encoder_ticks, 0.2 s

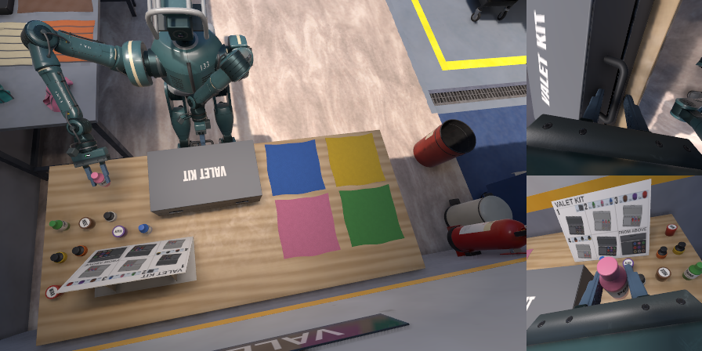R joints -8 133 -9 116 51 -7 -102, 527 -383 263, 83 10 -55, 13 -99 1, 38. L joints 136 -9 -126 132 -110 54 53, 342 4 109, 57 -1 -82, -82 0 -57, 36. Torso joints 366. Base. Camera 911 74 1287, -29 15 -94, 17 98 10
1955,3565,1943,3368,2631,1969,893,38,3591,1950,609,3548,801,2667,2656,36,366,0,0,2048

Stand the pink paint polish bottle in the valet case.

1955,3566,1943,3368,2632,1970,893,32,3590,1954,606,3545,806,2661,2645,31,365,0,0,2048
